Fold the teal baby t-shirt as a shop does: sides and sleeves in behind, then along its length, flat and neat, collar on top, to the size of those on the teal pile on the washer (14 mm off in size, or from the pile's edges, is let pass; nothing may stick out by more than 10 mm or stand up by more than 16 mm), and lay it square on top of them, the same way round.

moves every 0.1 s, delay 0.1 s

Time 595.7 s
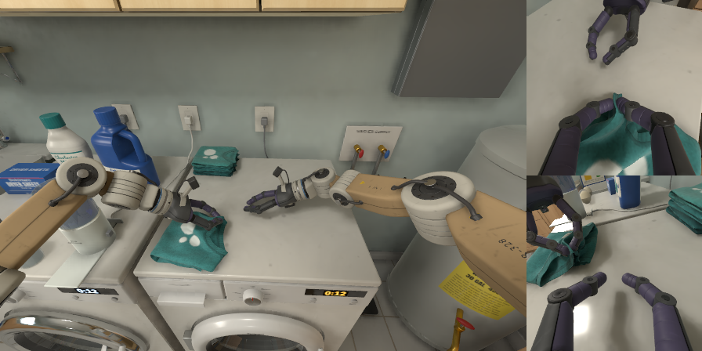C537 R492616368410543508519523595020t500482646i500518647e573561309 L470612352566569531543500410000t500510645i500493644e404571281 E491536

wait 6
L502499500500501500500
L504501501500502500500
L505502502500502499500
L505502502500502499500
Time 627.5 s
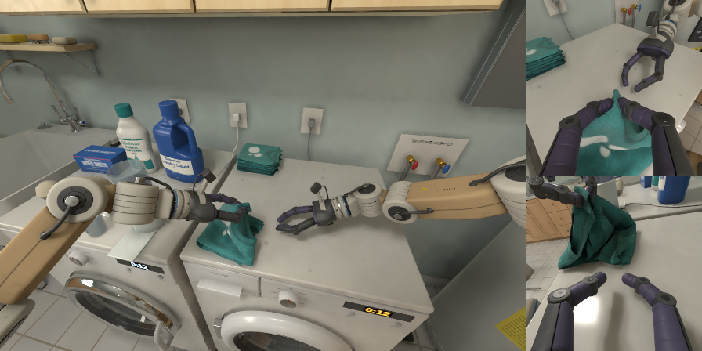C537 R515616350410543507518522596020t500482646i500518647e601549303 L488596346570553548556500417001t500510644i500493644e405582276 E491536

R498500505502499502500t500494500i500506500
R497501506502498503500t500493500i500507500
R496500506503498504500
R496501505503498503500t500494500i500506500
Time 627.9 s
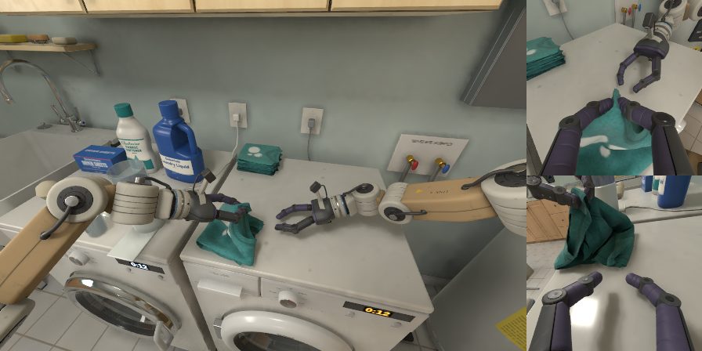C537 R514617353408539505514520597034t500474646i500525647e598554304 L487596346570553548556500417001t500510644i500493644e405582276 E491536

R497500505503498503500t500495500i500505500
R497500505502499503500t500493500i500507500
R496500505502499503500
R496500505502498503500t500493500i500508500
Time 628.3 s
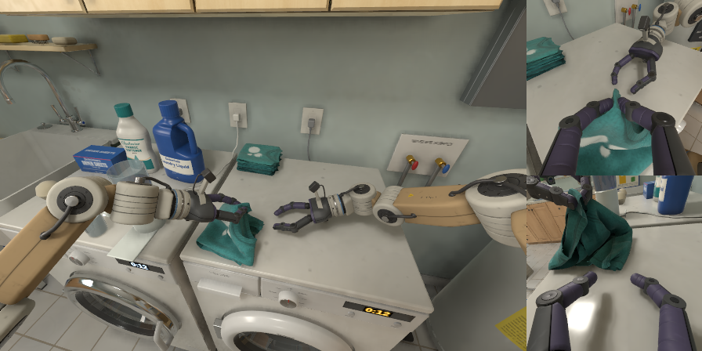C537 R513618356407535504511517598049t500467646i500532647e595559305 L487596346570553548556500417001t500510644i500493644e405582276 E491536

R496500505503498503500i500505500
R496500504t500492500i500508500
R496500504t500495500
R495499504t500493500i500509500
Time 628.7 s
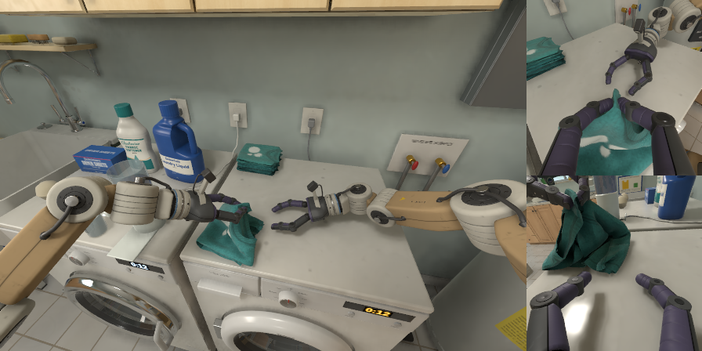C537 R512618358406533503508515599063t500459646i500539647e593563305 L488596346570553548556500417001t500510644i500493644e405582276 E491536

R495500503i500506500
R496500503t500492500i500508500
R495500503
R495499504t500492500i500508500e484510501
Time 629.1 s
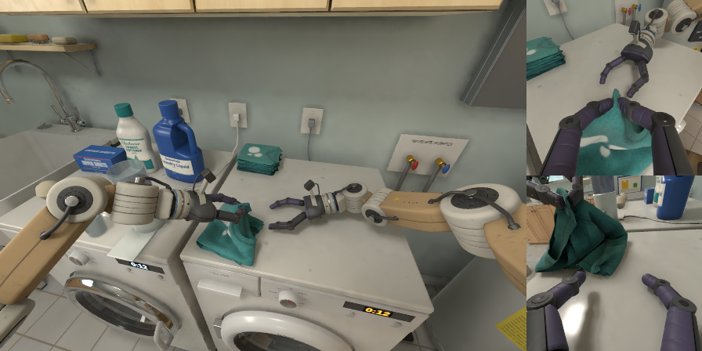C537 R510619360406533503509515598081t500450646i500548647e588565305 L488596346570553548556500417001t500510644i500493644e405582276 E491536

R495499503t500495500e484511500
R495499501t500493500i500508500e486509500
R495499501
R495498500
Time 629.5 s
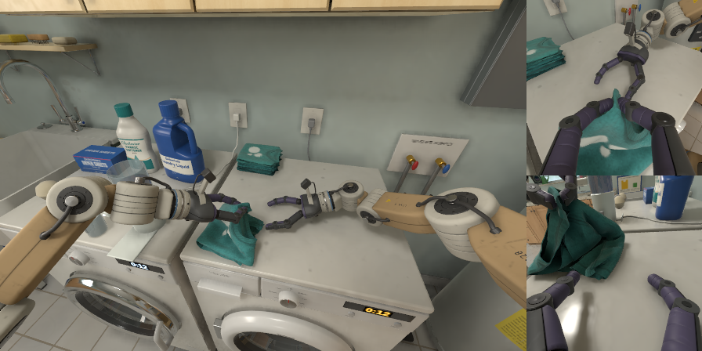C537 R508619362406533503509515598098t500443646i500557647e584568306 L488596346570553548556500417001t500510644i500493644e405582276 E491536

R494498499
R494499498
R494499498
R494498498
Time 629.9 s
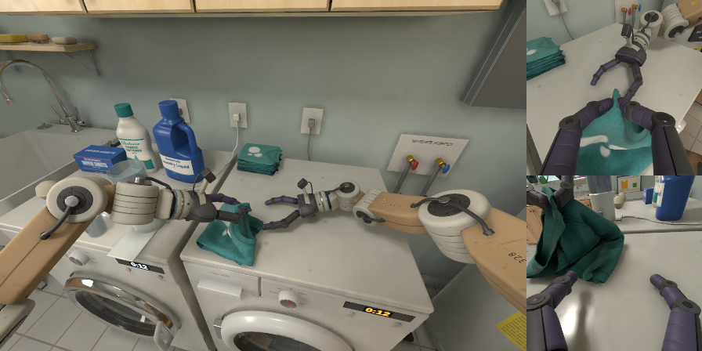C537 R506620363406533503509515598099t500442646i500558647e582569306 L488596346570553548556500417001t500510644i500493644e405582276 E491536

R495498497
R497498497
hold
hold
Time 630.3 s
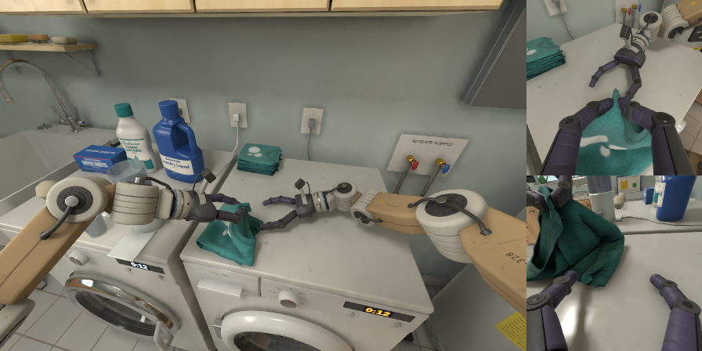C537 R504620362406533503509515598099t500442646i500558647e581568306 L488596346570553548556500417001t500510644i500493644e405582276 E491536

hold
hold
hold
R499497497
R498497497
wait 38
R495497498502501501500t500499500
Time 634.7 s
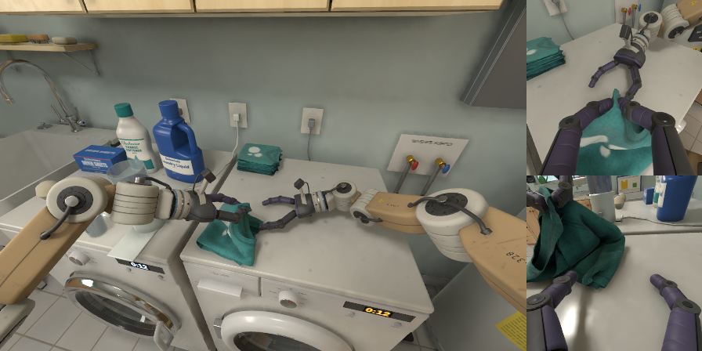C537 R504619362406533503509515598099t500442646i500558647e581568306 L488596346570553548556500417001t500510644i500493644e405582276 E491536

R491495499504502501500t500498500i500502500
R488495499505502501500
R488496499505502501500
R487498498
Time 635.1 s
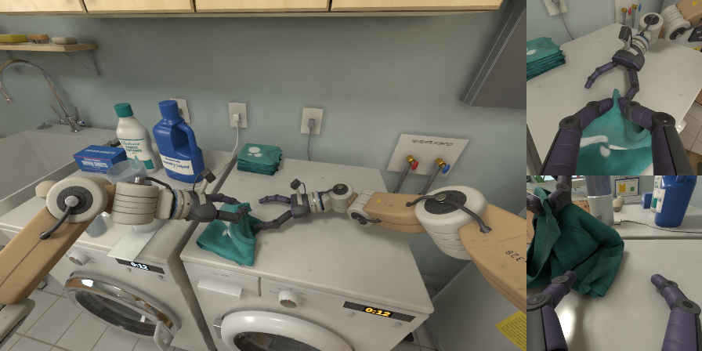C537 R500619363405531507511510599103t500440646i500559647e581567306 L488596346570553548556500417001t500510644i500493644e405582276 E491536

R486498498502500500500
R487499497
R488499496
R490499495
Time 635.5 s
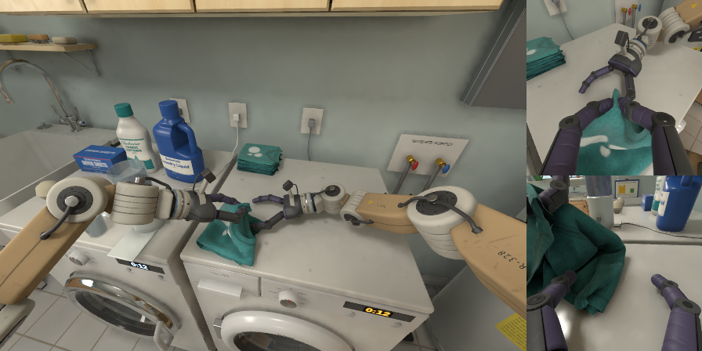C537 R494619363405531508511508599103t500440646i500559647e577568307 L488596346570553548556500417001t500510644i500493644e405582276 E491536

R491499494500498501500
R493499494 L500499498
R494499494500498501500 L499500497
R494498493500498500500 L498500497
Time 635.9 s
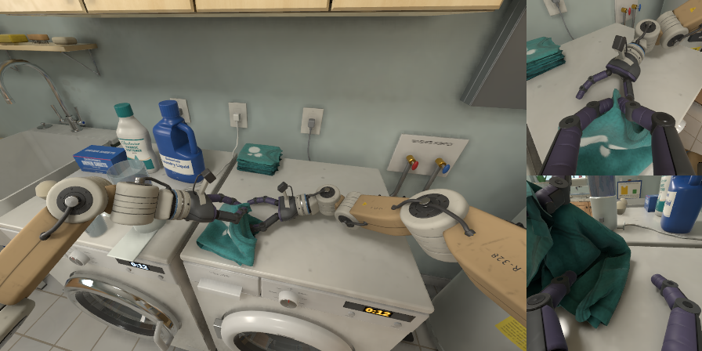C537 R491619361405530506509508599103t500440646i500559647e575569306 L488596346570553548556500417001t500510644i500493644e405582276 E491536

R494498492500497500500 L498501497
R495497493 L499501497
R495498493500498501500 L499500497
R495497493500498501500 L499500497
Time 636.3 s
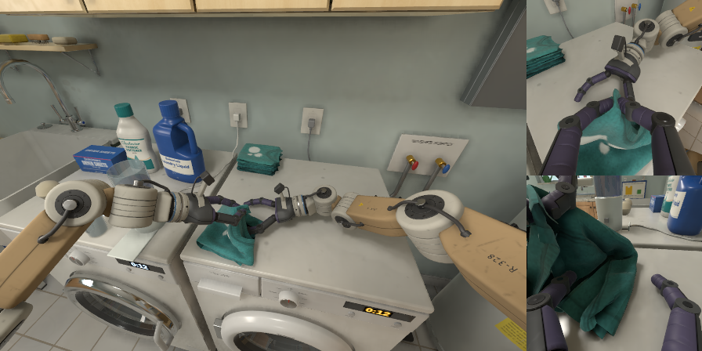C537 R489619359405530503505508600103t500440646i500559647e573570306 L487597345570553548556500417001t500510644i500493644e405583275 E491536

R495498492500497501500 L498500497
R495497492501497501500 L498500497
R496497493 L499501497
R498497495
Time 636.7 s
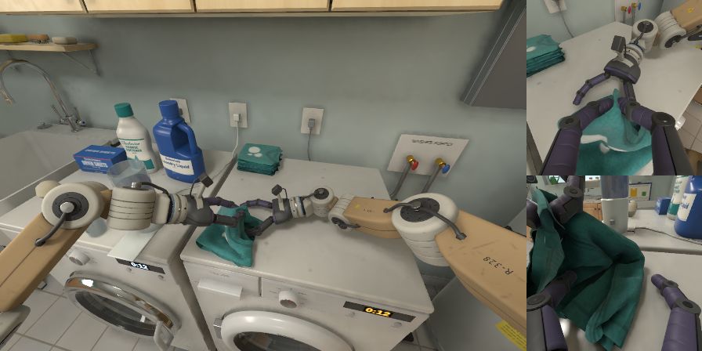C537 R486619357404528499502508600103t500440646i500559647e572571306 L486598344570553548556500417001t500510644i500493644e404583275 E491536

L500499498
R500498497
hold
R500498498500499500500
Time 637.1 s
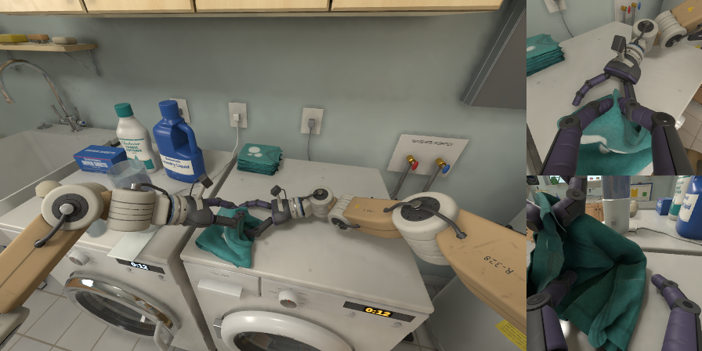C537 R486619356404528499502508600103t500440646i500559647e572570306 L486598344570553548556500417001t500510644i500493644e404583274 E491536

hold
R500498498500500500500
hold
hold
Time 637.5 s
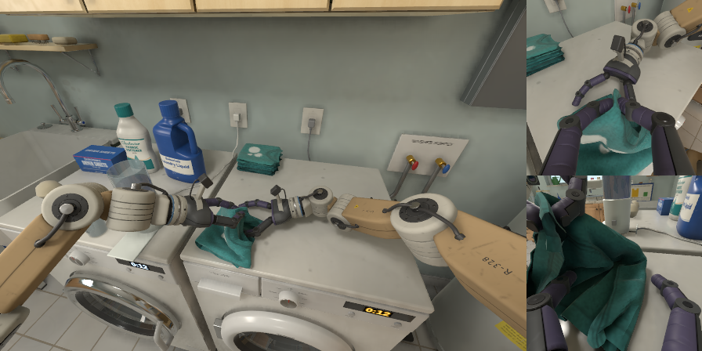C537 R486619356404528499501508600103t500440646i500559647e571571306 L486598344570553548556500417001t500510644i500493644e404583274 E491536

hold
hold
L499499499
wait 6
L500498498
hold
L499499498
L498502496
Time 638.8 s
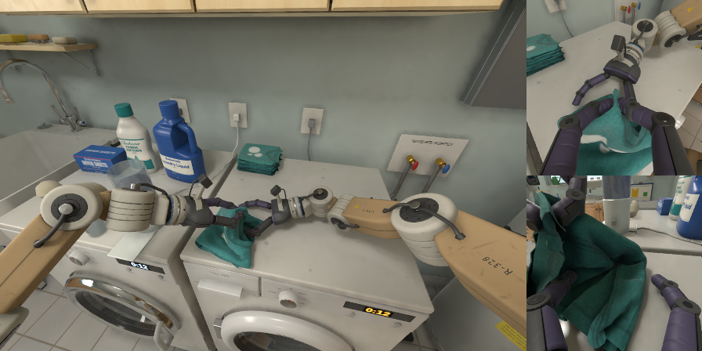C537 R486619356404528499501508600103t500440646i500559647e571571306 L486598344570553548556500417001t500510644i500493644e404583274 E491536

L496503495501500499500
L496504494
L496503494
L496503494
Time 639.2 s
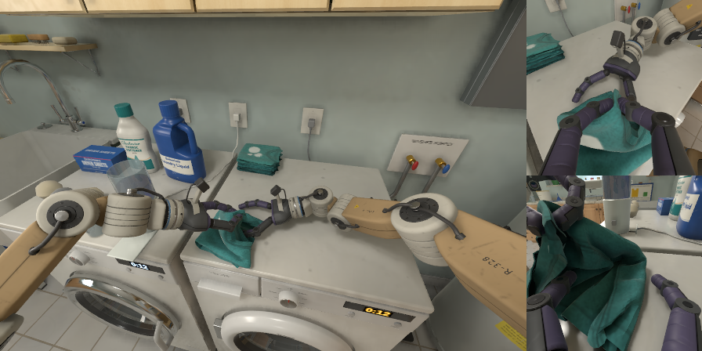C537 R486619356404528499501508600103t500440646i500559647e571571306 L484600342571552548556500417001t500510644i500493644e402586272 E491536

L496503495
L496504495
R503498501 L497503495
R507498507
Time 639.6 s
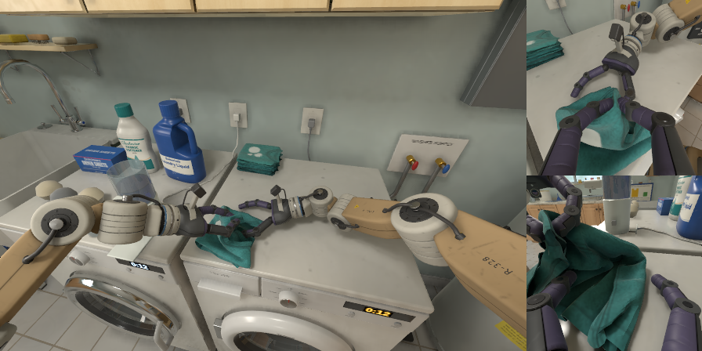C537 R486619357404528499501508600103t500440646i500559647e571571306 L483602341571552548556500417001t500510644i500493644e400587269 E491536

R512498510500501500500e489513495
R515497509500503499500e497507497
R517496506500505498500e509496502
R519495504501507498500e519486505
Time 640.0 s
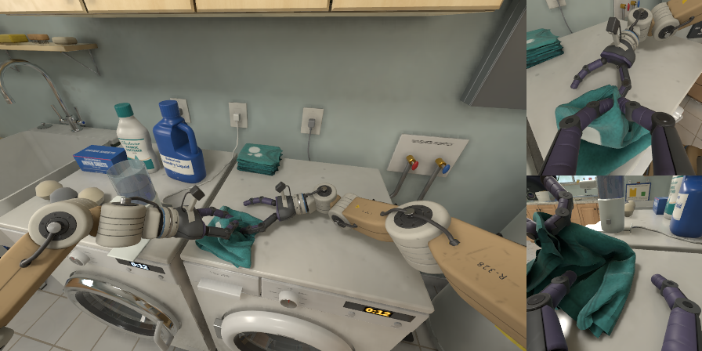C537 R490619361404529500503508600103t500440646i500559647e569574305 L482602340571552548556500417001t500510644i500493644e400587269 E491536

R521495502500506498500
R521496501500503499500
R521496502
R520497502
